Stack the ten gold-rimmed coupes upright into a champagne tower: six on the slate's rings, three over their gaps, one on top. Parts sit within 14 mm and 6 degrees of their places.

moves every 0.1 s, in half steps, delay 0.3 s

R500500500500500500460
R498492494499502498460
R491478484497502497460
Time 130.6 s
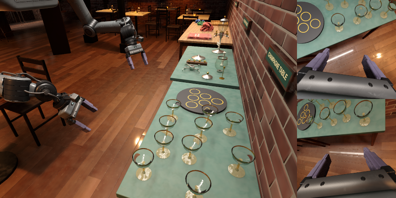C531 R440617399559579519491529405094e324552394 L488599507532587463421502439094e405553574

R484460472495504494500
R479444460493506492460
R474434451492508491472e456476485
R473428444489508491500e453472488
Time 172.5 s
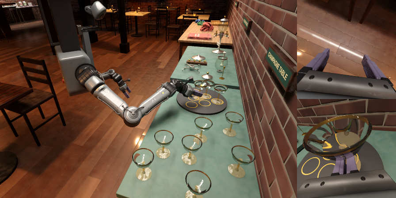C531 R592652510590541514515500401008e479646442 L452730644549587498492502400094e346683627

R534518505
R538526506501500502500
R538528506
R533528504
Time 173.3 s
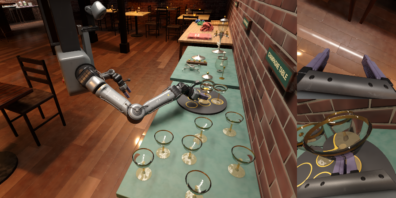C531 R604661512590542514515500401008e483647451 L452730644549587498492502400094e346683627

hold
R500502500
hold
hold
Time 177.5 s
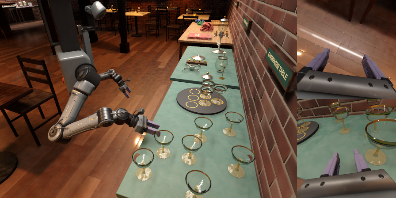C531 R508660422590544498498500400041e379660428 L452730644549587498492502400094e346683627

R489492432
R501490449500502500500
R506492468500502500500
R506496485
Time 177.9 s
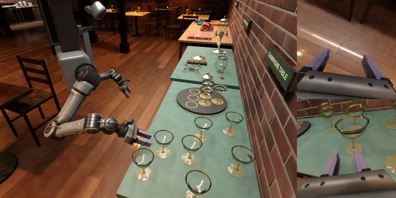C531 R503660406590544496495500400041e375659430 L452730644549587498492502400094e346683627

hold
hold
hold
hold
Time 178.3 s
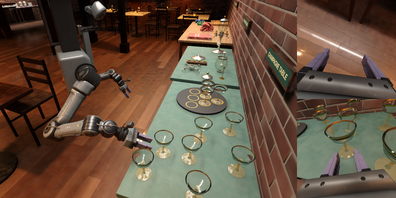C531 R504659403590544495495500400041e376658428 L452730644549587498492502400094e346683627

R517508500
R534516501
R551524501
R559528501
R557528500
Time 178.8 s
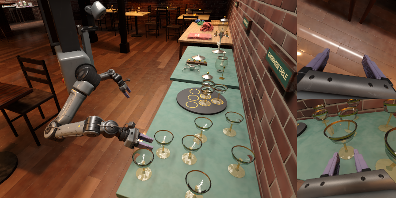C531 R507661403590544495494500400041e379659427 L452730644549587498492502400094e346683627

R548524498
R534518499
R523512499
hold
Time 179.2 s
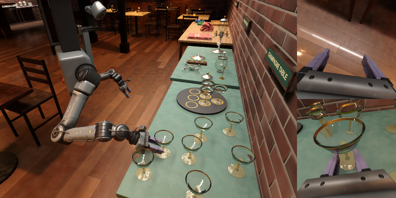C531 R520667403590544495495500400041e389661424 L452730644549587498492502400094e346683627

R503502501
R500500500
hold
hold
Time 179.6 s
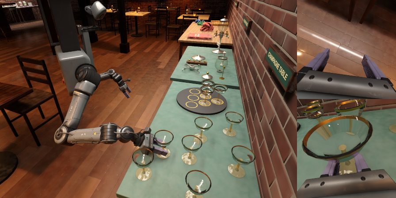C531 R522668403590544495494500400041e391662424 L452730644549587498492502400094e346683627

hold
R500500500500500500460
R500500500500500500460
R500500500500500500460
hold
R500500500500500500468
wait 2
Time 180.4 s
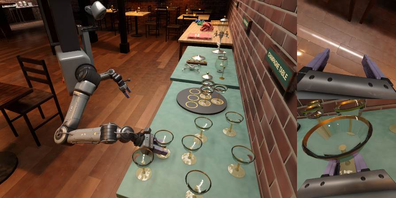C531 R522668403590544495494500400025e391662424 L452730644549587498492502400094e346683627

hold
R501494504
R503486509
R510474522
R516464541502498499500
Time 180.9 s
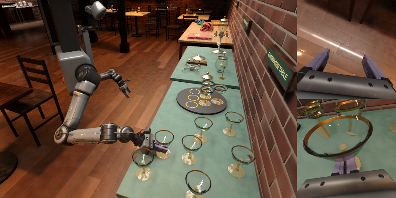C531 R522668403590544495494500400008e391662423 L452730644549587498492502400094e346683627

R523454560
R530448576500496500500e543490479
R535450590
R536454593500496500500
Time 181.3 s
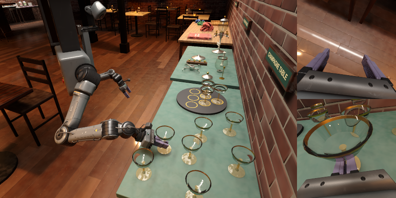C531 R525662410590544496495501400008e395660421 L452730644549587498492502400094e346683627

R537460595500496500500
R537470597500496500500
R538480599500496500500
R539492603
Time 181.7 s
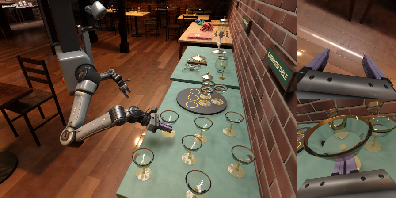C531 R533651433590544498498500400008e408657415 L452730644549587498492502400094e346683627

R539500603500496500500
R539504603500494500500
R539506603500492500500
R539506603502488499500
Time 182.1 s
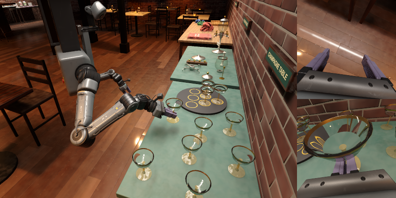C531 R542648455590544500500500400008e425650411 L452730644549587498492502400094e346683627

R540504605502486499500
R539500607500486500500
R533498590500488500500
R522498558500492500500
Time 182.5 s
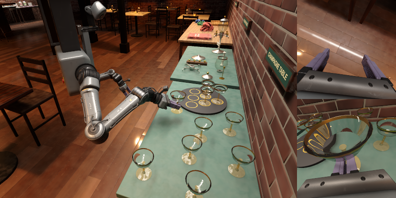C531 R550650475590544506507501400008e445639411 L452730644549587498492502400094e346683627

R513498538500494500500e539442510
R512500530e529492516
R514498533502496499500e519544525
R514498540502494499500e517560530
